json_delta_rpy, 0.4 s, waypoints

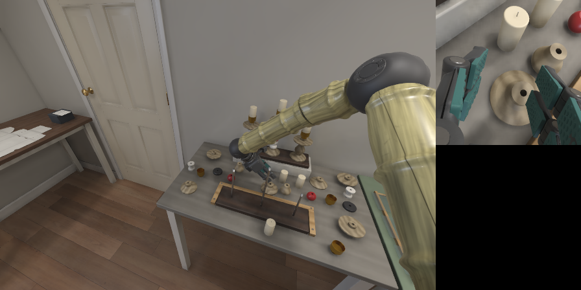R 801 -72 85, 27 -62 -73, -92 -39 0, 54. Base. Camera 136 20 695, 79 19 -58, 23 -97 0

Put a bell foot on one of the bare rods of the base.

{"arm": {"position": {"x": -14.3, "y": -17.2, "z": -1.1}, "rotation": {"roll": 0.0, "pitch": 0.0, "yaw": -0.1}}, "base": {"forward": -0.1, "left": 0.0, "turn_left": 0.0}}
